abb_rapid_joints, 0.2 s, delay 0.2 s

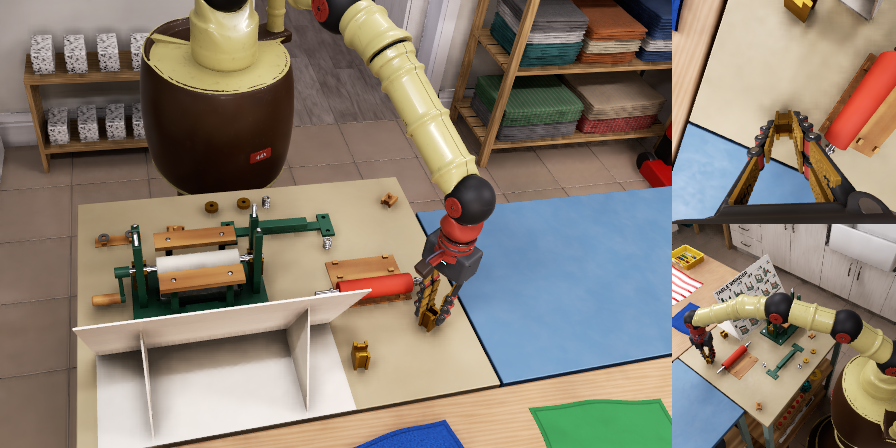R joints 2 59 14 46 0 60 -99, 833 -32 44, -1 -1 -100, -99 -12 1, 25. Torso joints 288. Base. Camera 1307 -782 1017, -53 51 -68, 62 78 11
MoveAbsJ [2.2,59.3,14.3,46.1,-0.5,60.2,-99.0], vmax, fine, tool0;
g_MoveTo 25.0;
Set_torso [288.1];
Set_base [0.0,0.0,0.0];

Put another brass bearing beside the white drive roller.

MoveAbsJ [4.3,48.6,16.8,54.4,0.1,59.7,-87.2], vmax, fine, tool0;
g_MoveTo 16.2;
Set_base [-0.1,0.0,0.0];
